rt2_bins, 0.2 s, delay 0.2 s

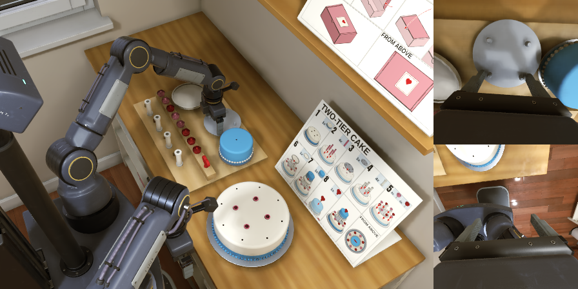R 200 -200 333, 0 0 -100, 0 -100 0, 110. L 568 329 38, 0 0 -100, -6 -100 0, 92. Base. Camera 95 -614 1238, 28 55 -78, 88 -47 -1

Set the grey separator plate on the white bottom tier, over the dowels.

0 128 128 128 128 128 128 0 128 128 128 127 128 128 134 128 128 128
